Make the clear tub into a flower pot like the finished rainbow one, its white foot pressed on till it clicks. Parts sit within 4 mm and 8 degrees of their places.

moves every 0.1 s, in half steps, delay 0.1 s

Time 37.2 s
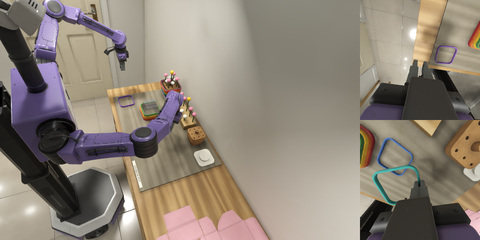C548 R514720429500600500592500462004e488648353 L427704536500600500539500408014e357611510

R412498619502568500500
R412508619502568500500
R413512617502568500500e454498609
R416512611502564500500e452506603
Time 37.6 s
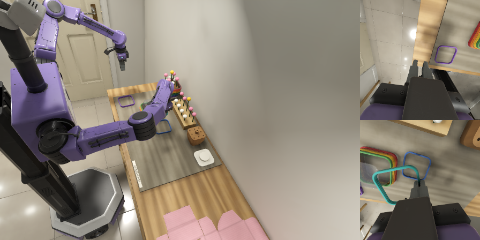C548 R500718449500600499570500429004e483644369 L427704536500600500539500408014e357611510

R426510597502556500500
R441510576502544500500
R460506553502530500500
R476504530500518500500
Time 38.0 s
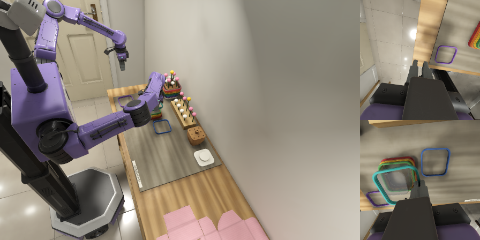C548 R490719463500600500548500412004e476645384 L427704537500600500539500408014e357611510

hold
hold
hold
R498500500
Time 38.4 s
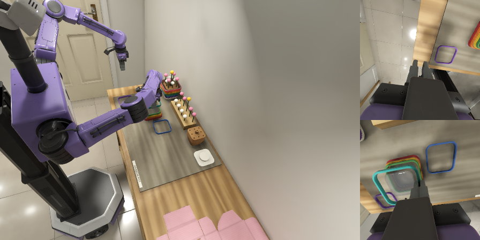C548 R486720468500600500539500408004e474645388 L427704537500600500539500408014e357611510

hold
R500506498
R503520493
R505532491502500500500
R505540493 L500500500
R503534495
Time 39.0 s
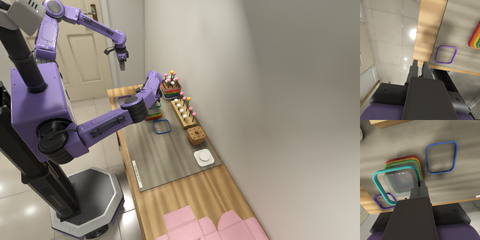C548 R486722468500600500539500408004e474646387 L427704537500600500539500408014e357611510

R502524498
hold
hold
hold
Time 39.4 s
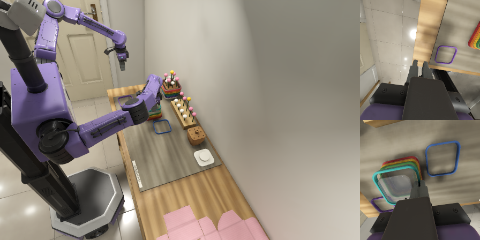C548 R486726467500600500539500408004e475648387 L427704537500600500539500408014e357611510

hold
R500500500500500500510
hold
hold
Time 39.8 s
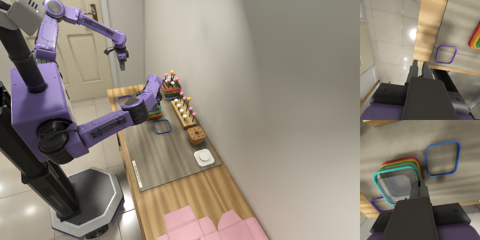C548 R486727467500600500539500408014e475648387 L427704537500600500539500408014e357611510

hold
R500496498
R503480493
R508464485e511482482
R528462461500502500500e524476458
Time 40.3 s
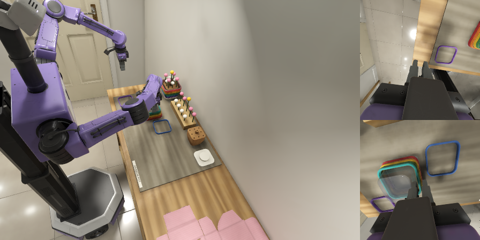C548 R486726467500600500539500408014e475647387 L427704537500600500539500408014e357611510

R548476434e536480435
R565510413498504500500e542496422
R572542404498504500500
R572570404498506502500
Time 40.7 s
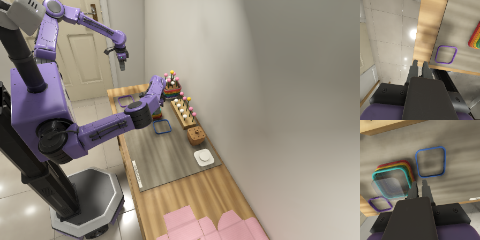C548 R493723458501600500537500407014e479644380 L427704537500600500539500408014e357611510

R568586408
R560592418
R550590429500504500500e520542458
R535580450e514546471
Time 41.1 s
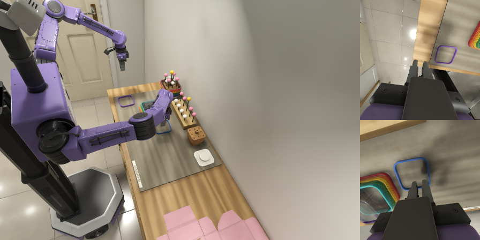C548 R503735445500600500535500406014e484648370 L427704537500600500539500408014e357611510

R522568470e507542483
R510546486e503530493
Re500514500
hold
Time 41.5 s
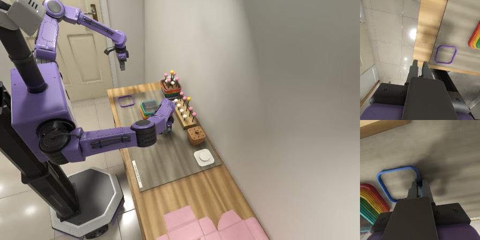C548 R506744440500600500534500406014e485655366 L427704537500600500539500408014e357611510

hold
hold
hold
R500500500500500500486
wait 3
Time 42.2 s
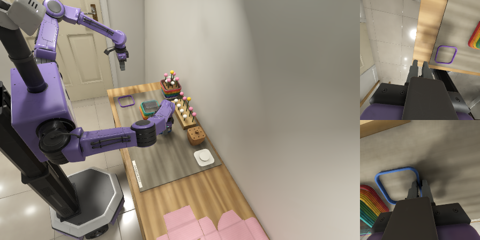C548 R506745440500600500534500406014e485655366 L427704537500600500539500408014e357611510

hold
hold
R500488500
R500470500
R498442500
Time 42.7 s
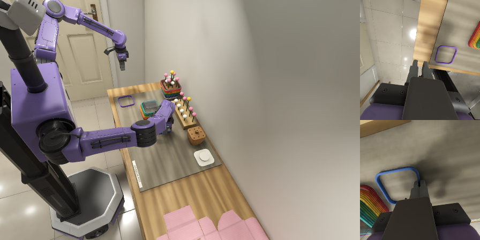C548 R506745440500600500534500406004e485655366 L427704537500600500539500408014e357611510

R497414505
R492390511500498500500e498444488
R485374519e495442495
R473378535
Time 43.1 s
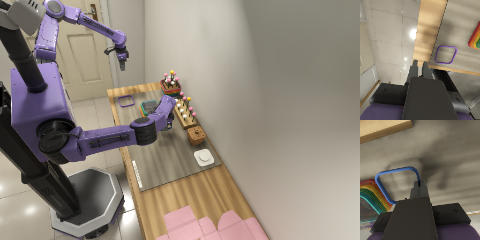C548 R506735440500600500534500406004e485649365 L427704537500600500539500408014e357611510

R458398557498496500500
R442432580
R429470598500494500500e465494585
R424496605e460510593
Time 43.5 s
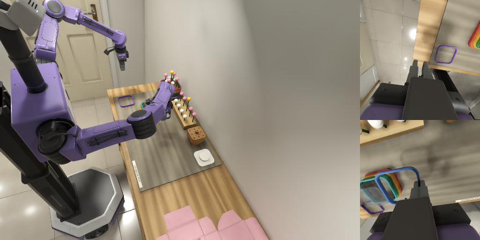C548 R501719447500600500536500407004e483641368 L427704536500600500539500408014e357611510

R424512605e458524590
R434514592502496500500
R445512574
R462510553
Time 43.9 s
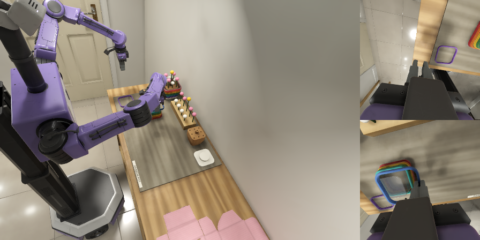C548 R490719462500600500538500407004e477643382 L427704537500600500539500408014e357611510

hold
hold
R497500505
R498500500
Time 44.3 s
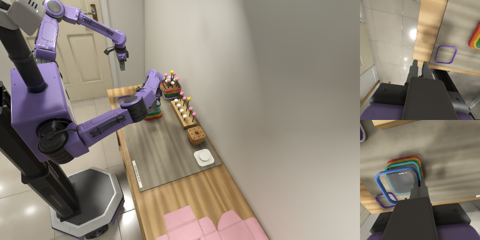C548 R486720469500600500539500408004e474645388 L427704537500600500539500408014e357611510

hold
hold
R501514496
R505524491
R505526491
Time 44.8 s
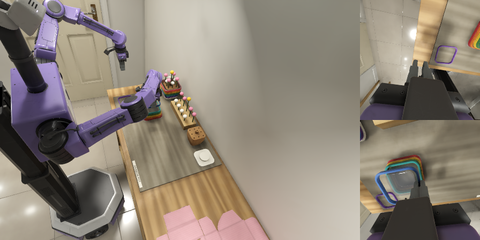C548 R486720469500600500539500408004e474645388 L427704537500600500539500408014e357611510

hold
hold
hold
hold
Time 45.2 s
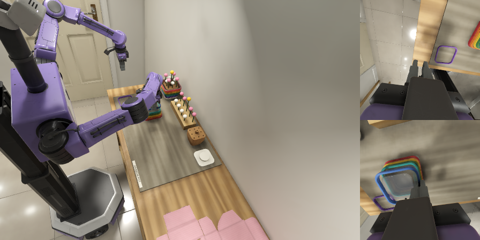C548 R486723468500600500539500408004e474646388 L427704537500600500539500408014e357611510

R500500498500500500510 L500500500500500500504
hold
hold
hold
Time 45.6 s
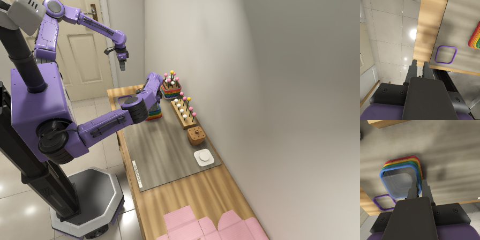C548 R486723468500600500539500408014e474646388 L427704537500600500539500408018e357611510

R500496500 L500502498
R501480492 L502516488500498500500
R505462479 L504534475
R510454446e531462440 L506560459500496500500e523510506
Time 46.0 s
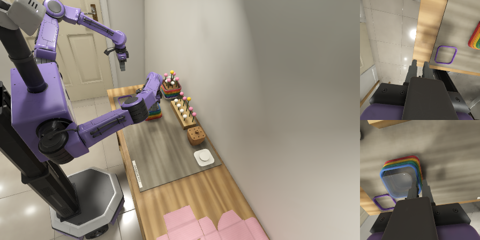C548 R486722468500600500539500408014e474646387 L427705536500600500539500408018e357611510

R516458408e544454408 L509580444500496500500e533514507
R519466377e552452378 L511598431500494500500e548518509
R520472357e547454363 L514610423500494500500
R520476347e540458354 L513616419500494500500
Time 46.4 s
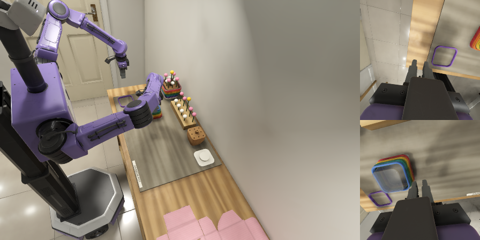C548 R488716455501600501539501408014e479640377 L428717528500600500541500409018e362612511

R520478343e529466350 L512618421500494498500
R518478343e518472347 L511612429500494498500
R518478343e508480347 L509604442
R517476341e498488344 L506588459
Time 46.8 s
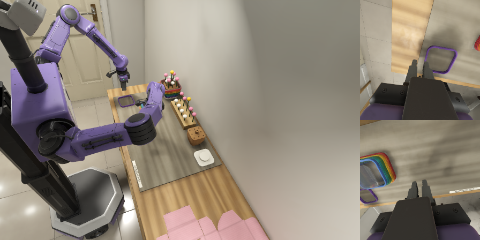C548 R491713433501600501538501408014e484634355 L430734517500600500544500410018e373616511

R519476341e487498342 L504572475
R519478341e475506344 L502548488
R520478343e465516346
R520478343e456526349
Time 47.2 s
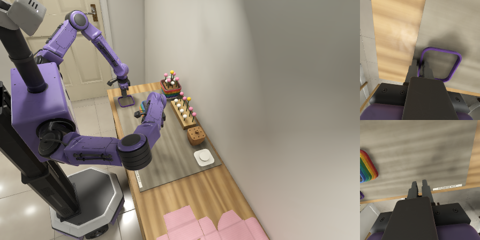C548 R494709410501600501538501408014e483633331 L431745513500600500545500411018e382621511

R518478343e446538355
R519480349
R516482360
R514484382
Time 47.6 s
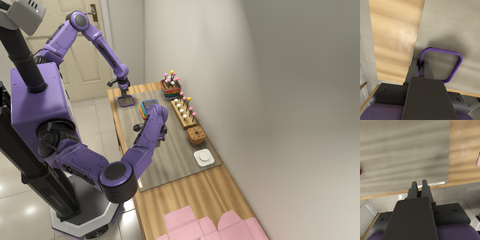C548 R497706387501600501538501408014e476637309 L431745513500600500545500411018e383621511

R510488409
R507492442
hold
hold
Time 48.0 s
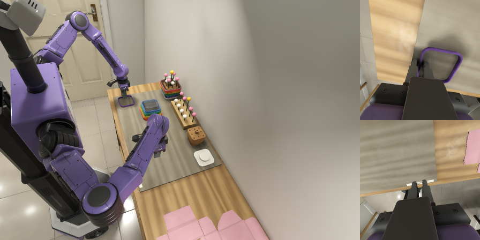C548 R498704374500600501539501408014e467644296 L431745513500600500545500411018e383621511

R501500494
R500500498498500500500
R500500498
L500500500500498500482
L500500500
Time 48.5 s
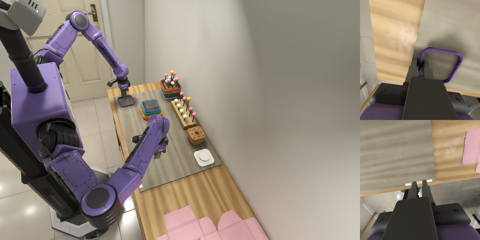C548 R498704373500600500539500408014e467645295 L431745513500600500545500411018e383621511

hold
hold
L500496500
L504478497
L510454496500502500500
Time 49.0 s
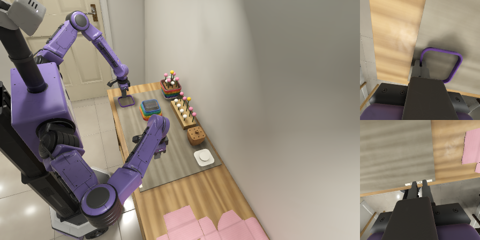C548 R498704373500600500539500408014e467645295 L431745513500600500546500411004e383621511

L526426488
L545404479498504500500
L564388472
L578382465500506500500e497460470
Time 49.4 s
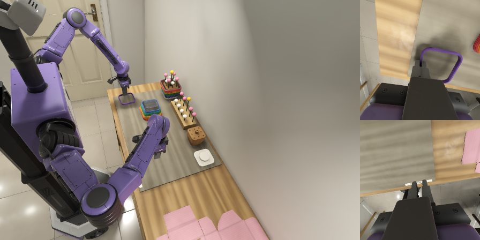C548 R498704373500600500539500408014e467645295 L434737512500600500545500411004e381617509

L595392459500506500500e519470467
L610410450500506500500e543486465
L623444444500506500500
L632474438500506500500
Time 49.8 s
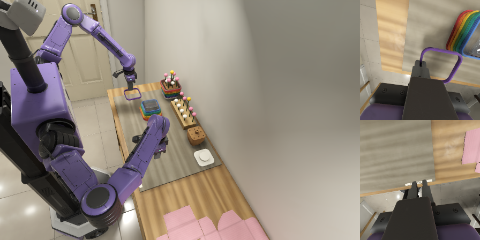C548 R498704373500600500539500408014e467645295 L446720506500600500542500409004e382611504

L634500438500506500500
L626514441500506498500
L605518449
L581518461500504498500
